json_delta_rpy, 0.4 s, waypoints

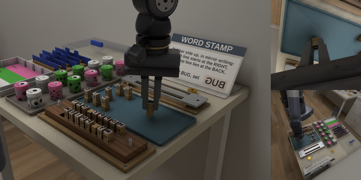R 376 -303 45, 0 0 -100, -23 97 0, 12. Base. Camera -165 -457 333, 86 30 -41, 34 -94 1

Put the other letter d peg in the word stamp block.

{"arm": {"position": {"x": -12.2, "y": 26.8, "z": 39.1}, "rotation": {"roll": -0.1, "pitch": -0.1, "yaw": 8.7}, "grip": 0.08}, "base": {"forward": 0.0, "left": -0.2, "turn_left": 0.0}}
